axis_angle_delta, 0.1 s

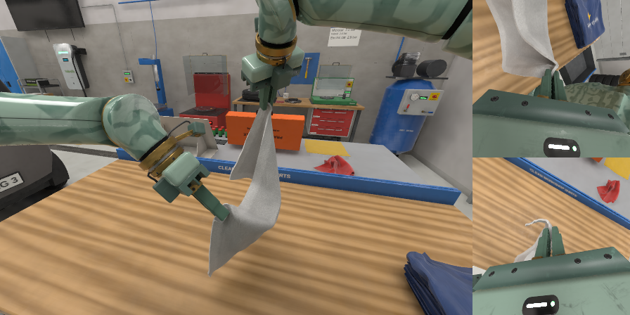R 624 -126 1290, 57 -8 -82, 26 -92 28, 6. L 435 -5 1134, -15 -63 -76, -80 -38 47, 3. Base. Head -6 26. Camera 173 -9 1368, 90 -9 -43, -10 -100 0

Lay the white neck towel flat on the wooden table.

right position: 0.8 -1.3 -2.8; rotation: 0.56 -0.11 -0.82 7.9; gripper: 0.7
left position: -2.2 -1.1 0.4; rotation: 0.54 0.39 0.75 8.0; gripper: 0.5
base: 0.0 0.0 0.0
